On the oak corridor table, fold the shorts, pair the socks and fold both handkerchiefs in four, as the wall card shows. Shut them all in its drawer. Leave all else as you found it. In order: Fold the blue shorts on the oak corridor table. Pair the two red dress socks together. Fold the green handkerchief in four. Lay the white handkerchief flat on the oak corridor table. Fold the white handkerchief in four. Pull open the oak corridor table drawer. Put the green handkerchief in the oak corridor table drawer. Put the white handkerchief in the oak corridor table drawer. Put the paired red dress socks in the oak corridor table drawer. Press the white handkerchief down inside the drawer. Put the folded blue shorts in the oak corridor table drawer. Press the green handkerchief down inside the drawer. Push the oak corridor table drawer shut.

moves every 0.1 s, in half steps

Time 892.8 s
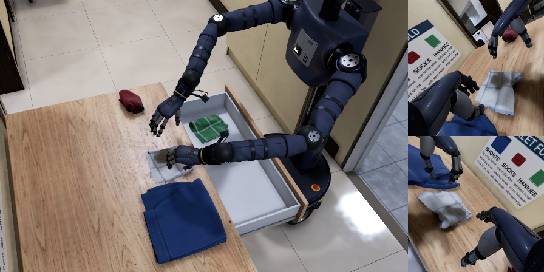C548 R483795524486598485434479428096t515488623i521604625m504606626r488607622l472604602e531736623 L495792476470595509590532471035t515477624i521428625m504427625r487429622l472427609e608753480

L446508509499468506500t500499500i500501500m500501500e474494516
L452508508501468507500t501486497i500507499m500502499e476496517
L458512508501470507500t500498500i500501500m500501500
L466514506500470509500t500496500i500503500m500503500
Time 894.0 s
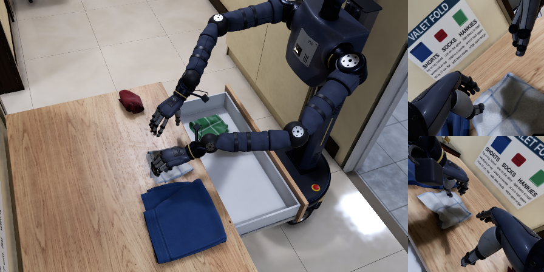C548 R483795524486598485434479428096t515488623i521604625m504606626r488607622l472604602e531736623 L480804479459591491588542520030t515476625i521431626m504430626r487430622l472428609e600759490

L500514500
L500506500
L500504500
L496504498
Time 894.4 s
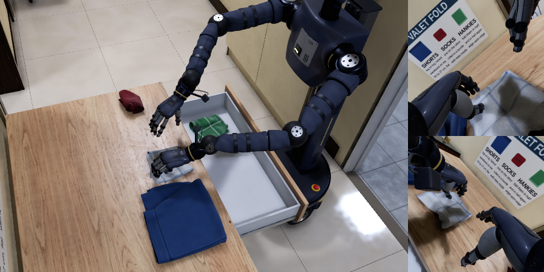C548 R483795524486598485434479428096t515488623i521604625m504606626r488607622l472604602e531736623 L480806479459591491588542520029t515475624i521431626m504430626r487430622l472428609e600760491

L491502496
L487502494
L483502494
L483504494
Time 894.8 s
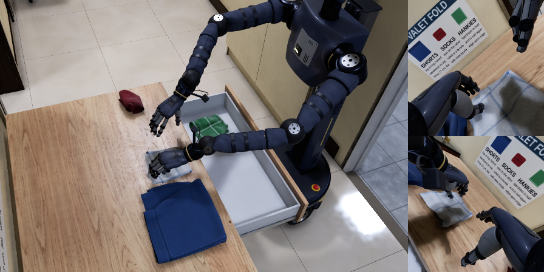C548 R483795524486598485434479428096t515488623i521604625m504606626r488607622l472604602e531736623 L477806478459591491589542520029t515475624i521431626m504430626r487430622l472428609e597758493

L484502492t501502500
L484502492
L486502493
L487502494t500502500
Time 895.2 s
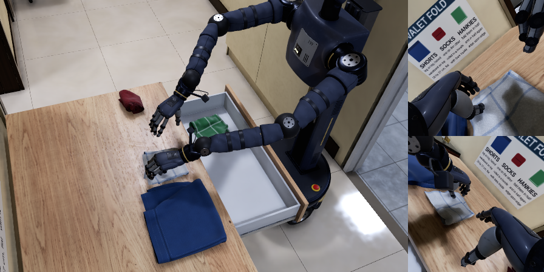C548 R483795524486598485434479428096t515488623i521604625m504606626r488607622l472604602e531736623 L474806476459591491589542520030t516476624i521431626m504430626r487430622l472428609e592755497

L491502496
L495502497
hold
Lt499501501
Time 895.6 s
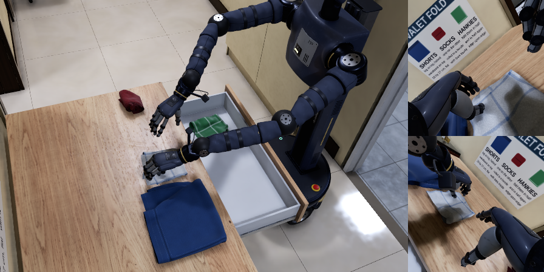C548 R483795524486598485434479428096t515488623i521604625m504606626r488607622l472604602e531736623 L473806476459591491589542520030t516476624i521431626m504430626r487430622l472428609e590754499

hold
hold
Lt499502500
hold
Lt499502500
hold
hold
hold
Lt498502500
hold
hold
hold
hold
hold
Lt500502501
hold
hold
hold
hold
hold
hold
hold
Lt500502500
hold
hold
hold
hold
hold
hold
hold
Lt499503500
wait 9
Lt500502501
hold
hold
hold
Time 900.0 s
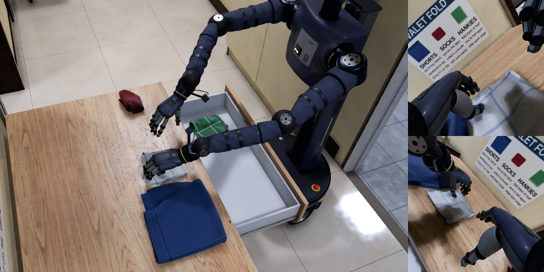C548 R483795524486598485434479428096t515488623i521604625m504606626r488607622l472604602e531736623 L473806476459591491588542520030t515476624i521431626m504430626r487430622l472428609e590754499

hold
hold
hold
hold
hold
hold
Lt500503500
hold
hold
hold
hold
hold
hold
hold
hold
hold
Lt499502500
hold
hold
hold
hold
hold
hold
Lt500502501
hold
hold
hold
hold
hold
hold
hold
hold
Lt499503500
hold
hold
hold
hold
hold
hold
Lt500503501
hold
hold
hold
hold
Lt500503500
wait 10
L500500500
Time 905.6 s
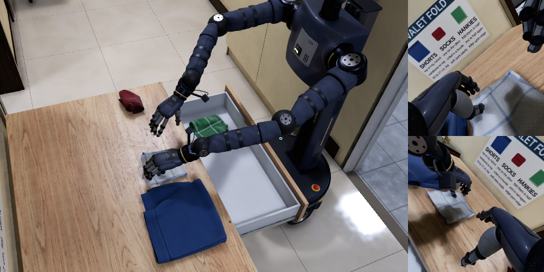C548 R483795524486598485434479428096t515488623i521604625m504606626r488607622l472604602e531736623 L473806476459591491588542520030t515476624i521431626m504430626r487430622l472428609e590754499

L500498500
L496498498
L492498498
L490498497t499501501
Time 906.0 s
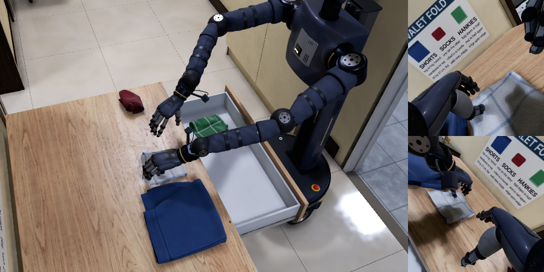C548 R483795524486598485434479428096t515488623i521604625m504606626r488607622l472604602e531736623 L472805475459591491589542520032t515478625i521431626m504430626r487430622l472428609e589753500

L489500495t499500500
L487498494t499499500
L491500496e468480542
L496502500t500499500e480488528
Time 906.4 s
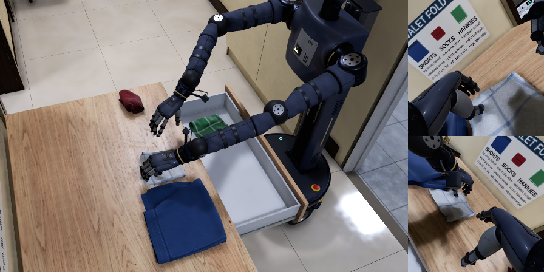C548 R483795524486598485434479428096t515488623i521604625m504606626r488607622l472604602e531736623 L470805475459591491589542520031t514477625i521431626m504430626r487430622l472428609e583750508

Lt501499500
Lt501499500
hold
hold
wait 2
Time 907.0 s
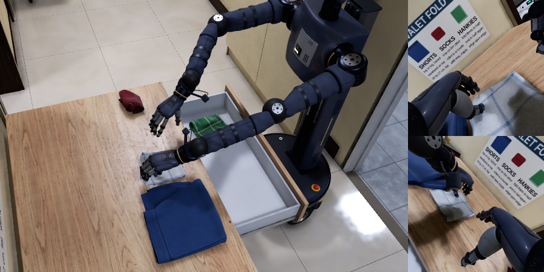C548 R483795524486598485434479428096t515488623i521604625m504606626r488607622l472604602e531736623 L470805475459591491588542520029t515475624i521431626m504430626r487430622l472428609e582749509

Lt500499500
Lt500499499
hold
hold
hold
Lt500501501
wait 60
L499484497t500501500i500499500m500499500r500499500l500499500e515500474
L504478502t500510500i500490500m500490500r500491500l500491500e529502445
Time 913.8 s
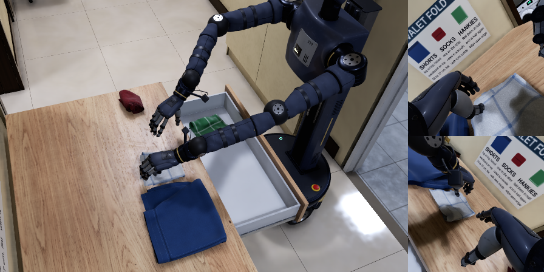C548 R483795524486598485434479428096t515488623i521604625m504606626r488607622l472604602e531736623 L469803474459591490588542519031t515476625i521430626m504430626r487429622l472427609e583750507

L510482503t500518500i500482500m500482500r500484500l500482500
L513486506502500496500t500524499i500476499m500482500r500476500l500481498
L513486506504498493500t501522500i500476500m500476500r500474500l501482495
L512488508504498491500t500519498i500484499m500479499l500486493
